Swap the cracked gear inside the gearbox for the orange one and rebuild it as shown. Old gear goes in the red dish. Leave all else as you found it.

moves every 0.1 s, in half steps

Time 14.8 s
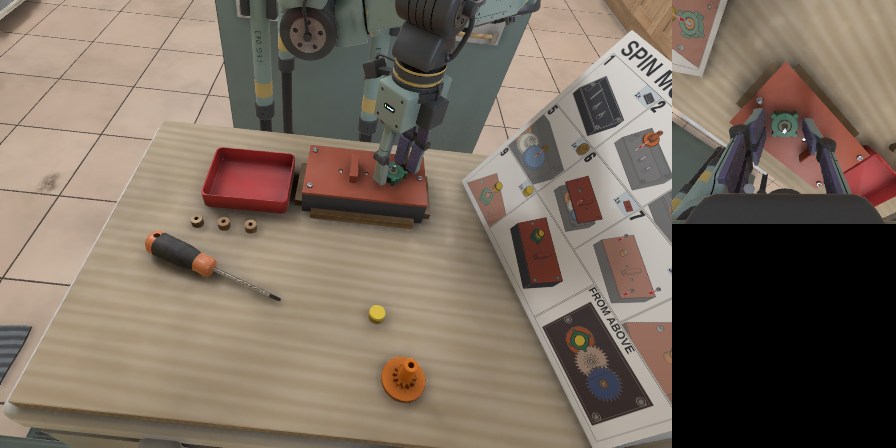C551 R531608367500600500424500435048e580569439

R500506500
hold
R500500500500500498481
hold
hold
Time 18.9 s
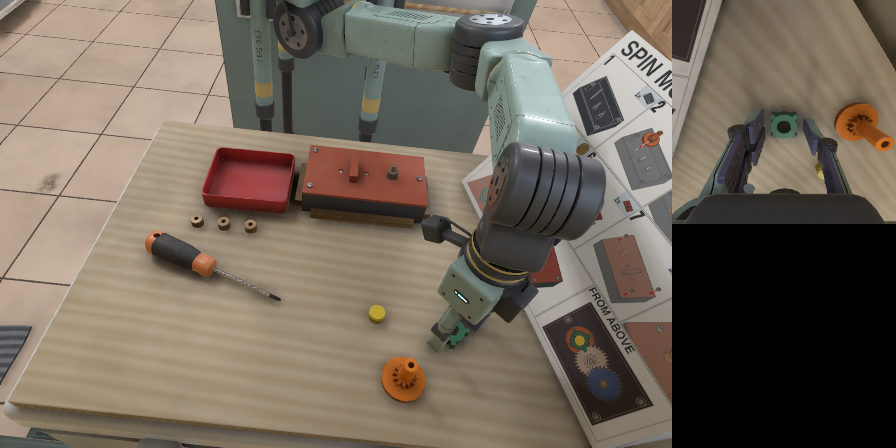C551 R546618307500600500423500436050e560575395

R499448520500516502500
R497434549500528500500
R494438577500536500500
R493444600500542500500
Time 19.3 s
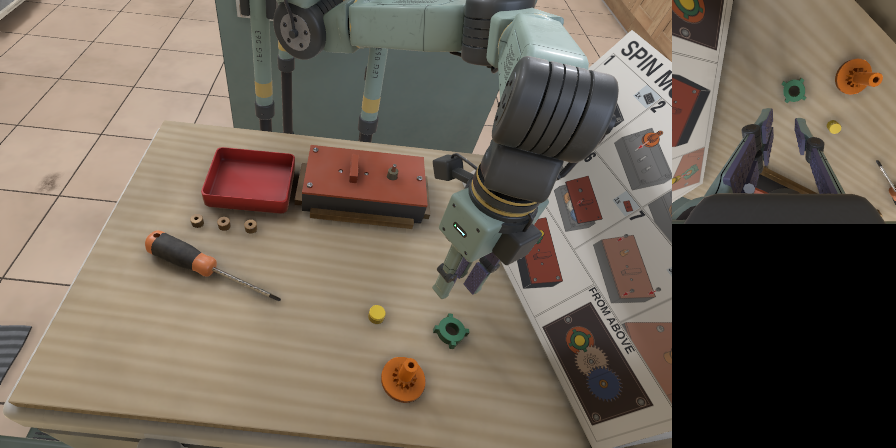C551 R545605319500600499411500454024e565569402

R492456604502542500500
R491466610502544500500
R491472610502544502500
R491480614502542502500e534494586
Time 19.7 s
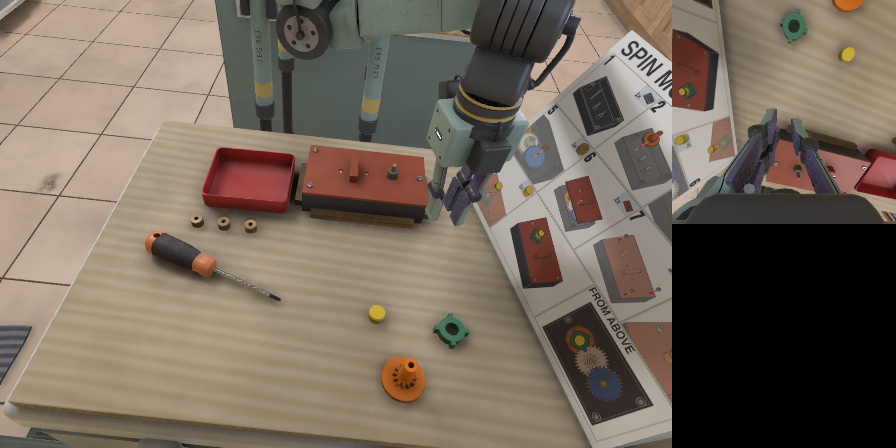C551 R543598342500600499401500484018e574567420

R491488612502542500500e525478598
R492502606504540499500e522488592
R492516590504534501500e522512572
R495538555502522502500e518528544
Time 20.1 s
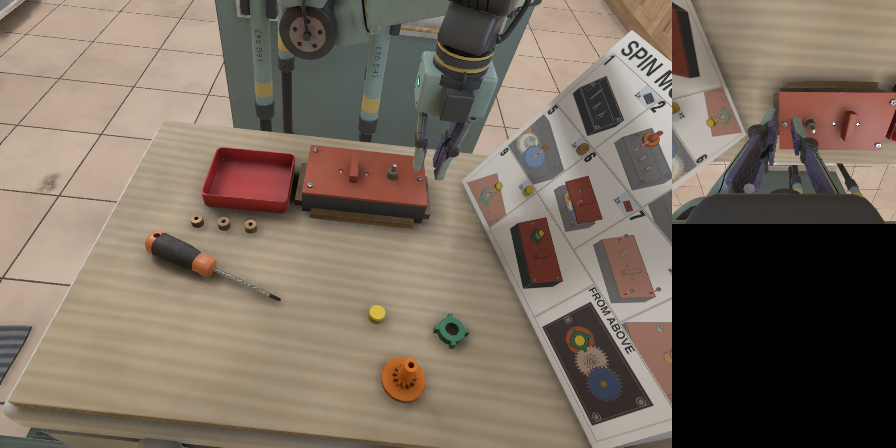C551 R541600363501600499401501510018e579566439

R497550525502512502500
R499548508
R500534502502502502500
R500516500
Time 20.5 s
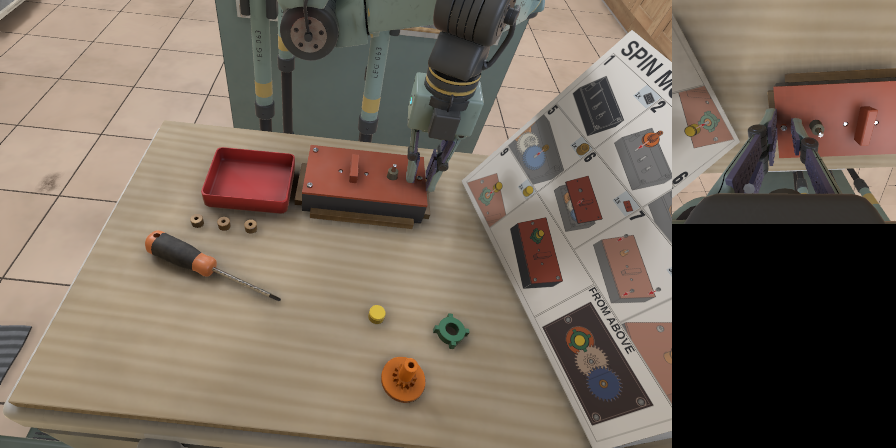C551 R541608365500600500401500514018e581572442

R500504500
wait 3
R500502498500500500496
R500502498500500500482
hold
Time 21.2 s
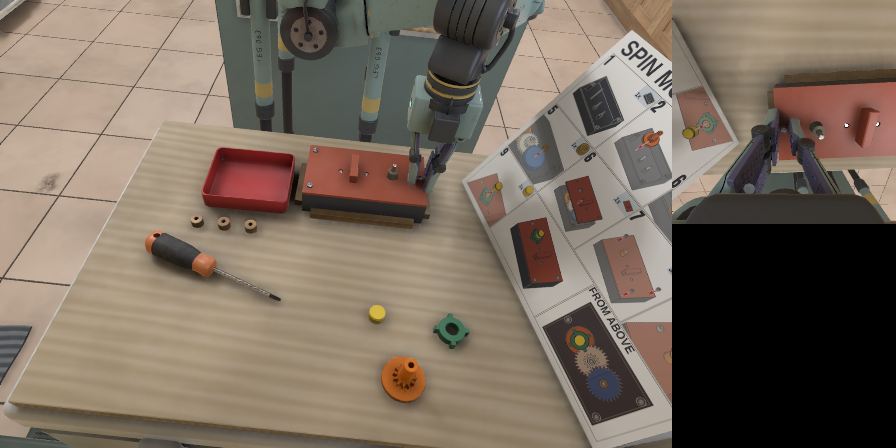C551 R541609364500600500401500514009e581572441

hold
hold
hold
hold
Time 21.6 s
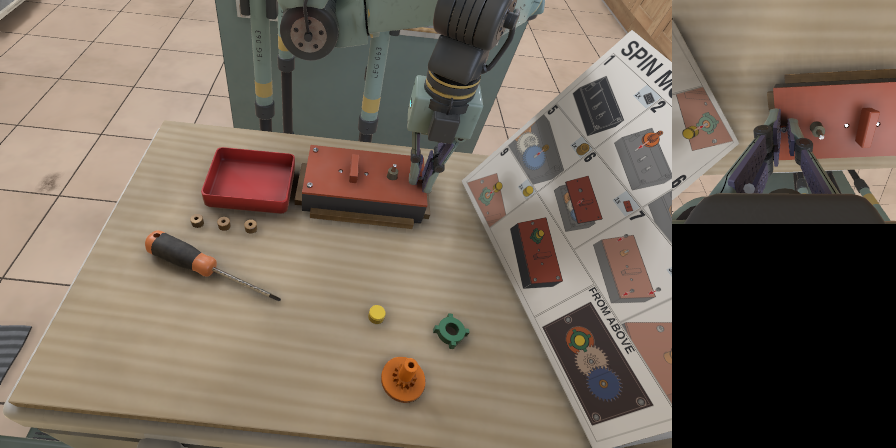C551 R541609364500600500401500514008e582572441

R500500500500492500500
R504500501500450500500
R506500501500404500500
R506500503500382500500e485448524
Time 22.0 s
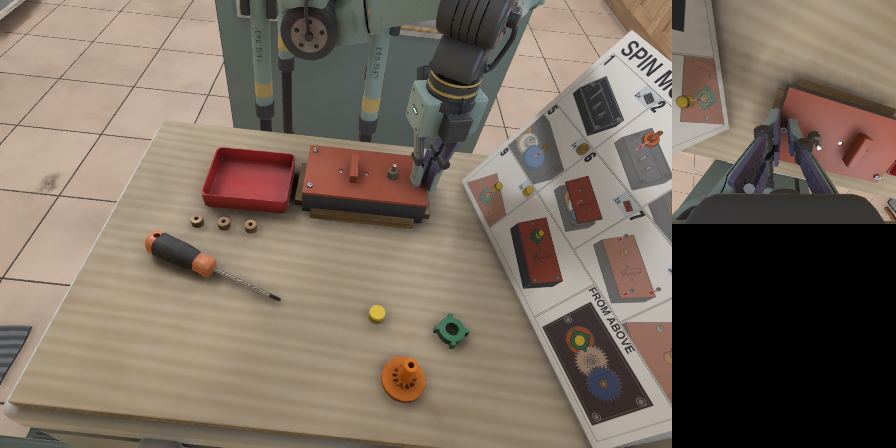C551 R542609364500600500405500468008e581569443

R506500503500376500500
R504500503502378500500e486460518
R503500506502380500500e493482509
R503500506500378500500e501502504
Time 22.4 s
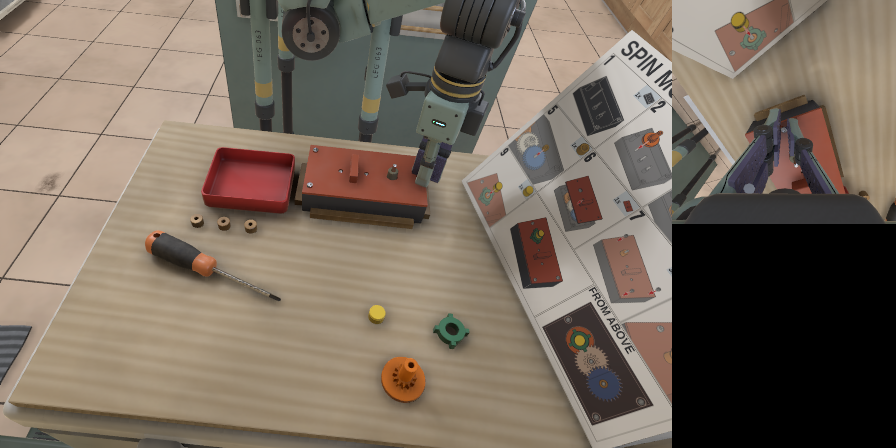C551 R543609365500600500456500410008e578561447

R501500506500378498500e501502506
R499500506500378500500e499498504
R499500506500376500500e502506502
R497500504500380500500e501498504
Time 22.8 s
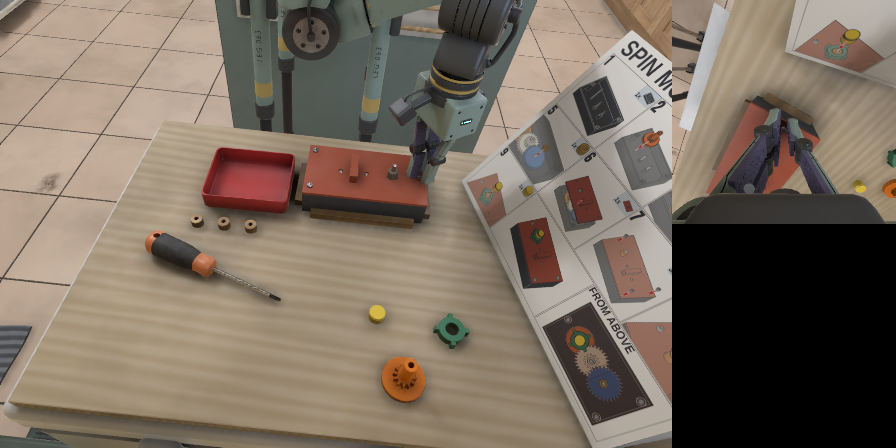C551 R542609367500600500552500415008e579561448

R497500504500378500500e500500502
R494500503500376500500e502506500
R494500501500376500500e498496500
R494500501500376500500e498494500
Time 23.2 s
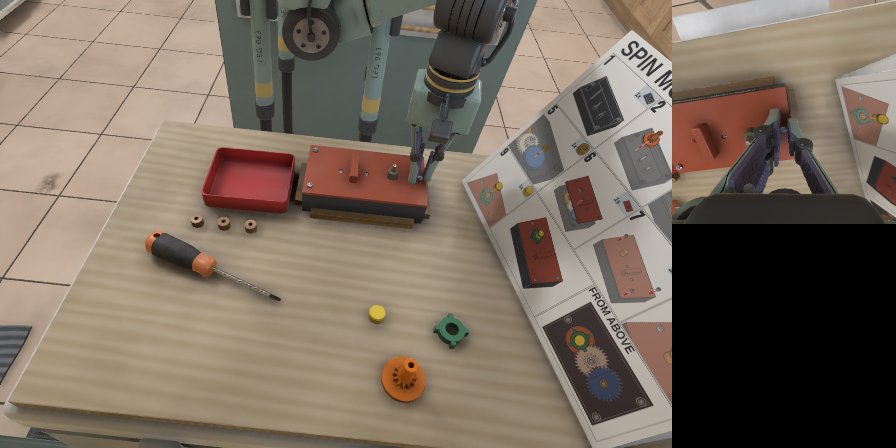C551 R541609368500600500599500488008e578561449

R494500499500376500500e502502498
R494500499500380500500e500498498
R496500497500380500500e499500496
R495502495500376500500e501502494
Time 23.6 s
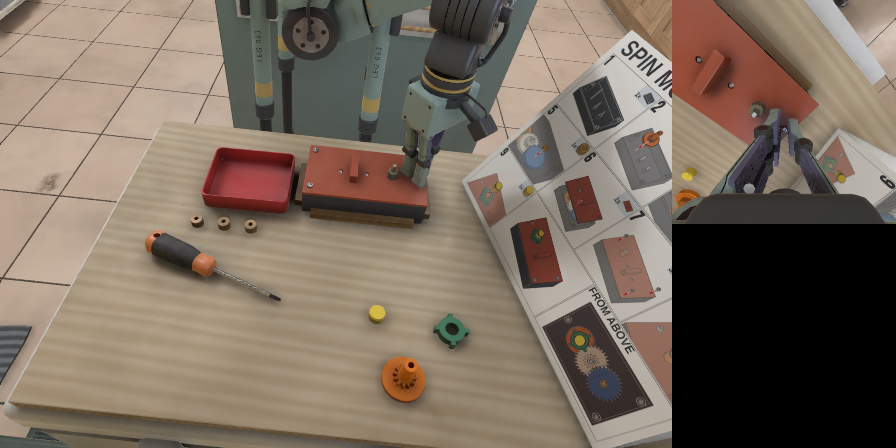C551 R540609367500600500580500561008e578560448

R497502494500374500500e499500494
R499502494500376500500e501504494
R499502494500376500500e499500496
R501502494500378500500e499498496
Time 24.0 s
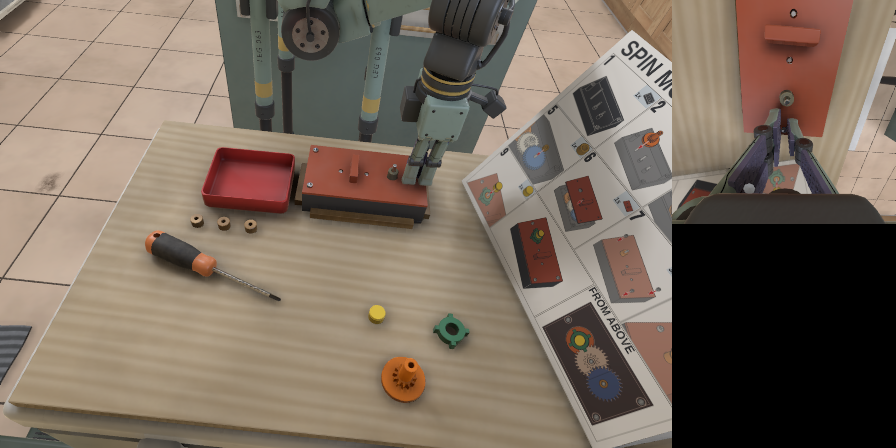C551 R539608366500600500490500600008e578561447

R501502494500384500510e503510492
R502502498500426498506e507518491
hold
R500500500500496500500
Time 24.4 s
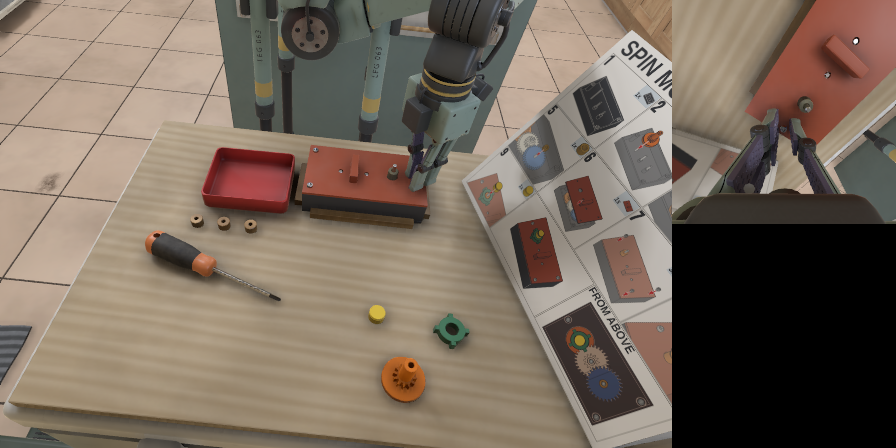C551 R540609365501600500448500586014e579562445

R500500500500508502500
R500500502500550500500
R499500504500596500500
R499500506500618500500e509530493
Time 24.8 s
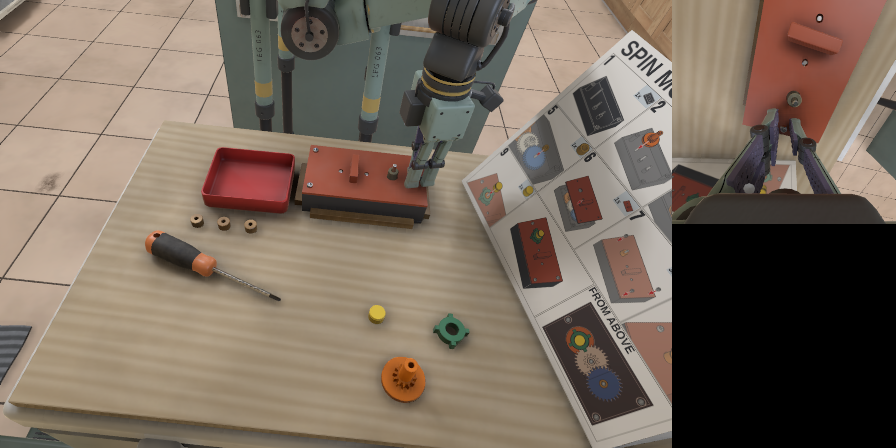C551 R540609366500600500492500600014e580567444

R501500506500622500500e506518499
R503500506500622500500e501500506
R503500506500624500500e497490510
R503500506500622500500e501500506
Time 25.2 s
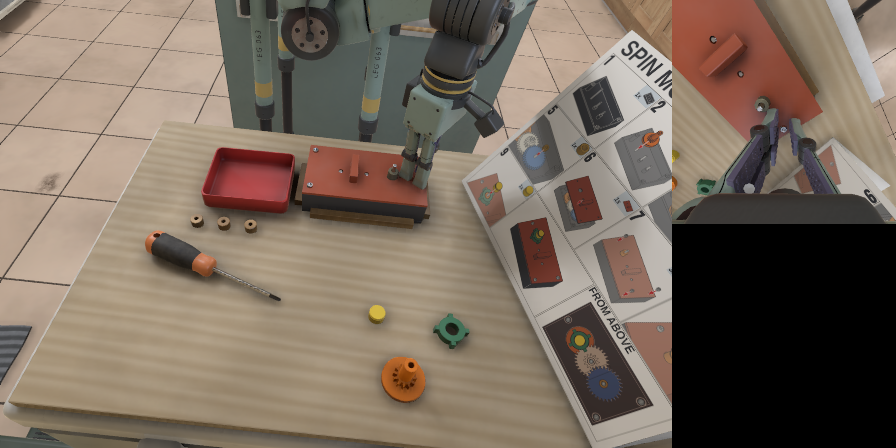C551 R540609367500600500572500569014e581568445

R504500503500622500500e503506504
R506500501500624500500e504512499
R506500501500624500500e501500504
R506500499500624500500e499494506
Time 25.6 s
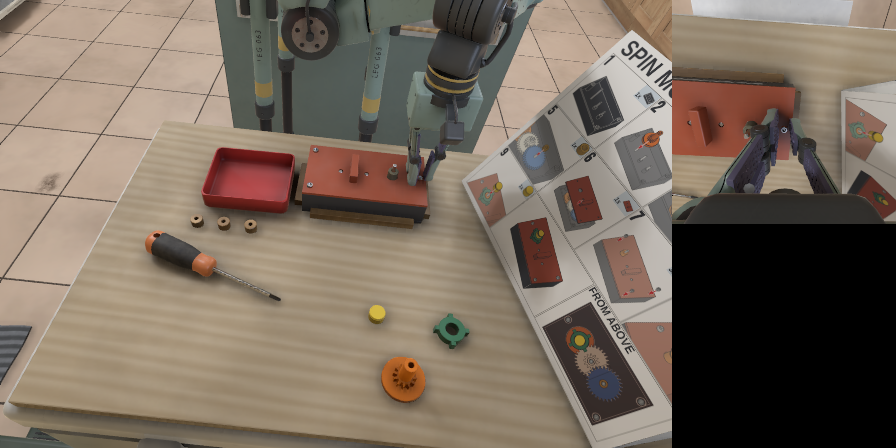C551 R541609367500600500599500485014e581569445

R506500499500624500500e499496504
R506500497500622500500e498496502
R505500495500622500500e502504498
R503500494500622500500e500498498
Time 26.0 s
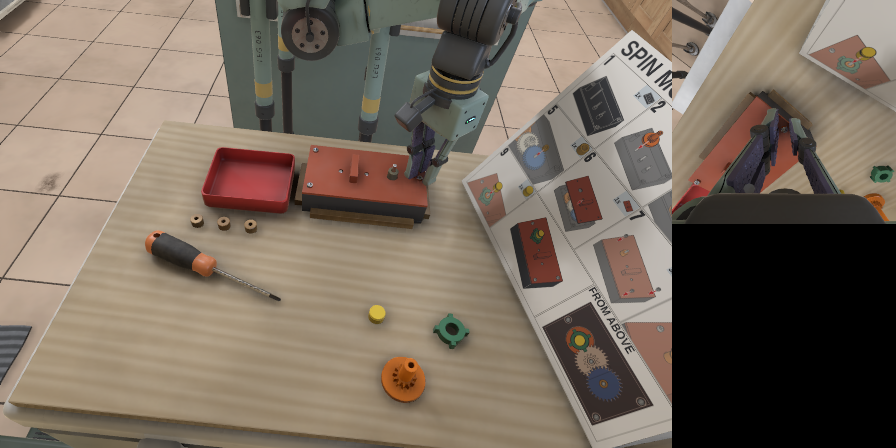C551 R542609367500600500560500420014e581569446

R503500494500624500500e499500496
R501500494500622500500e499498496
R499500494500620500500e499496496
R497500494500624500500e499500490
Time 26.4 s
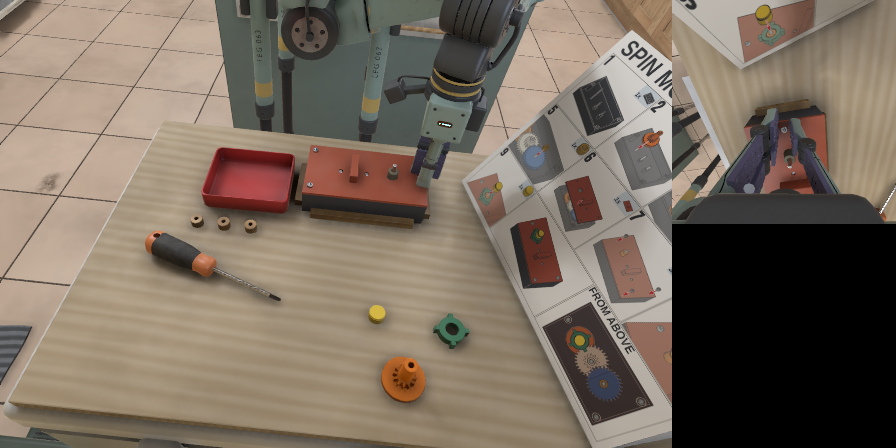C551 R543608365500600500463500407014e581568445

R497500494500622500500e497496494
R495502495500622500500e499502494
R496500497500622500500e499498496
R494500497500622500500e503510492
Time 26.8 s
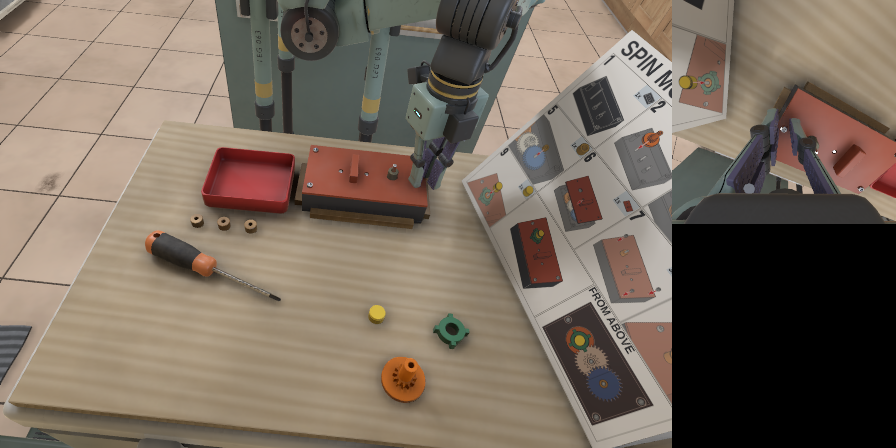C551 R542609364500600500404500471014e581568443

R494500499500612500500
R496502501500572500500
R498500500500528500500
hold
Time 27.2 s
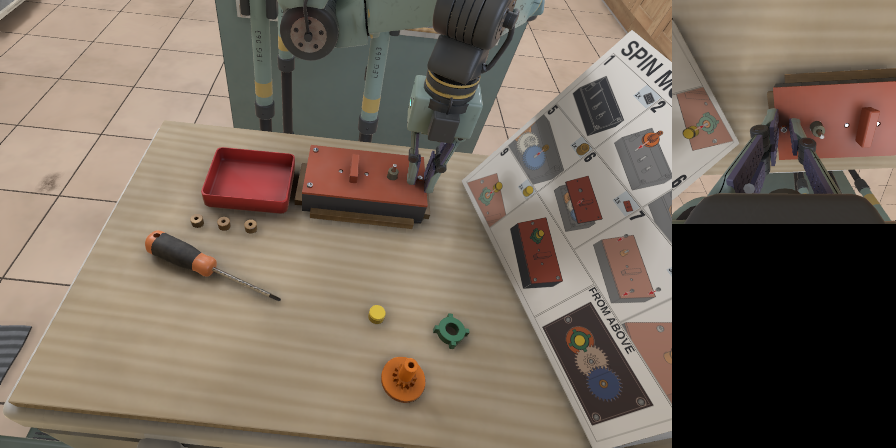C551 R541609364500600500401500514014e582572441

hold
R502500500500498500486
hold
R500500500
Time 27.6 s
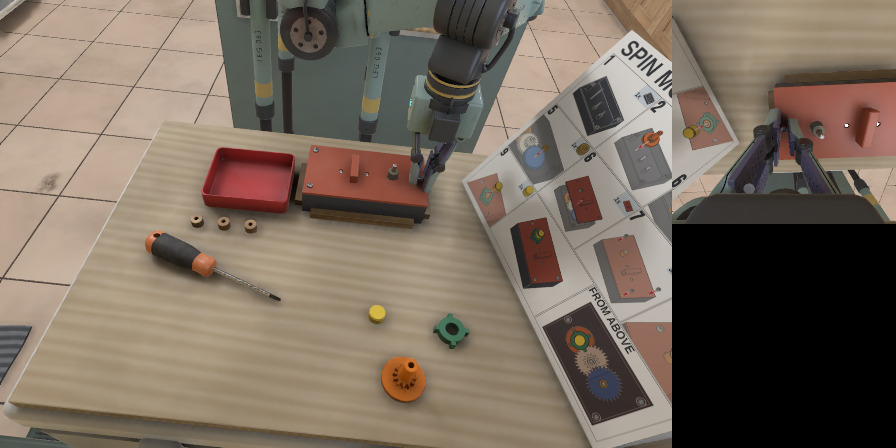C551 R541609364500600500401500514009e582572441

hold
hold
hold
R500500500500492500500
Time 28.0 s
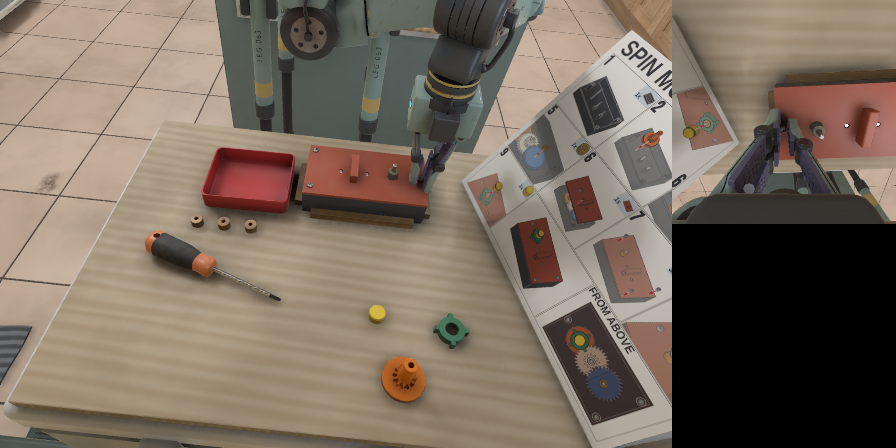C551 R541609364500600500401500513008e582572441

R502500500500450500500
R506500501500406500500e491460519
R506500503500384500500
R506500503500380500500
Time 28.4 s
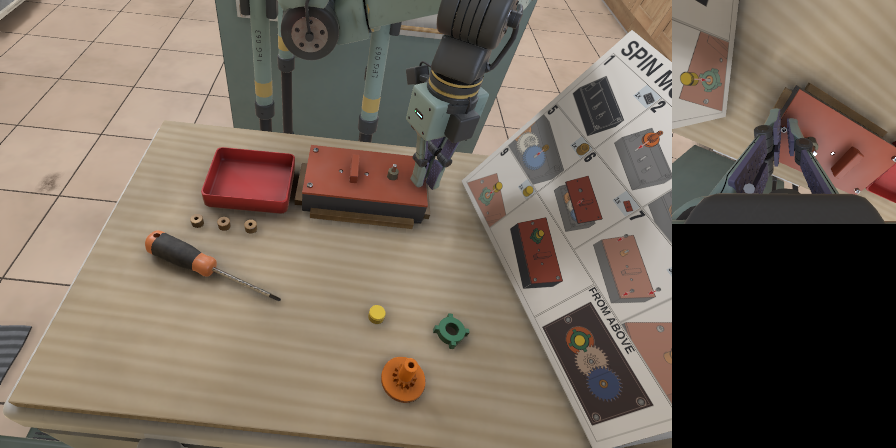C551 R542609365500600500415500448008e580566444

R505500505500378500500e487462520
R505500505500376500500e492478513
R503500506502378500500e499496506
R501500506502380500500e501500504
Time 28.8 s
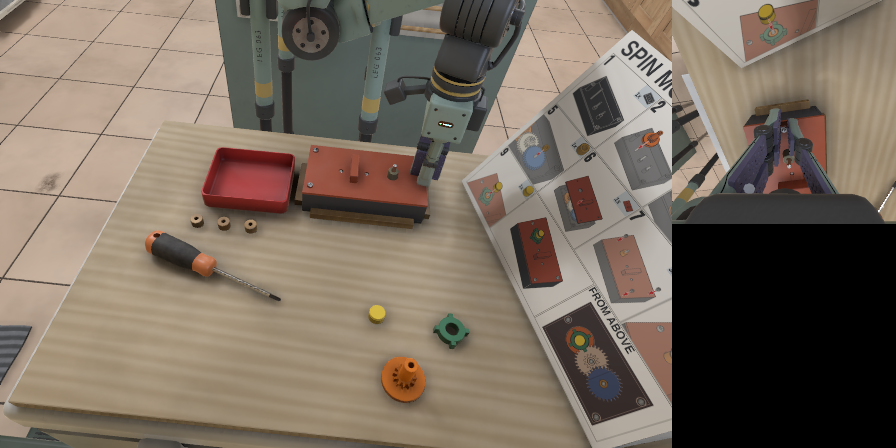C551 R543609366500600500487500401008e578561448

R499500506500376500500e501502506
R499500506500376500500e501502506
R497500506500378500500e501500504
R497500504500378500500e502502502
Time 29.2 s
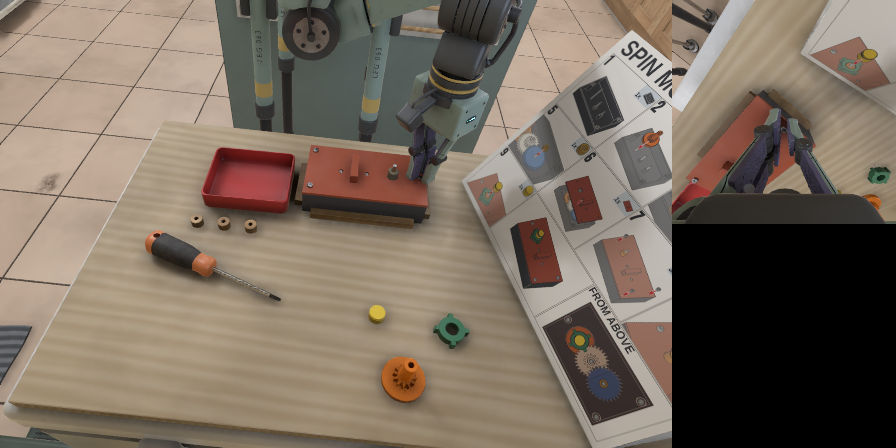C551 R542609367500600500569500428008e578561449

R495500505500378500500e500500502
R494500503500376500500e498496502
R494502501500378500500e500502498
R494502501500376500500e503508494
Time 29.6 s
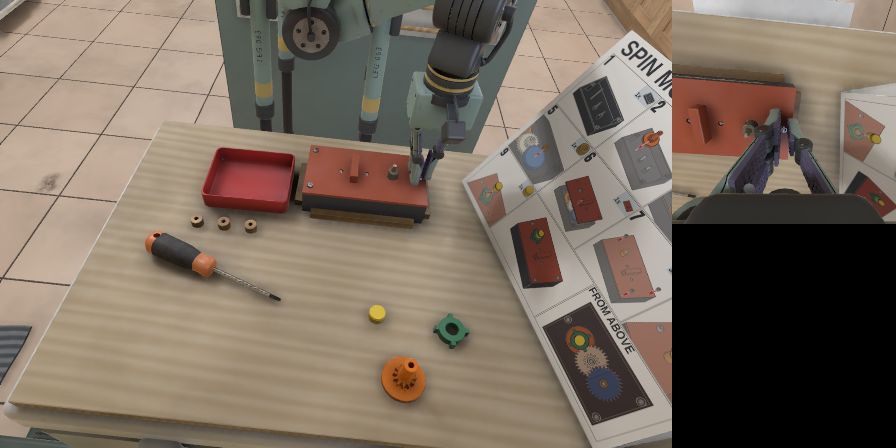C551 R541608367500600500599500511008e578561449

R494502499500378500500e499498496
R496502497500380500500e499498496
R496502497500378500500e499502494
R497502494500378500500e499498494
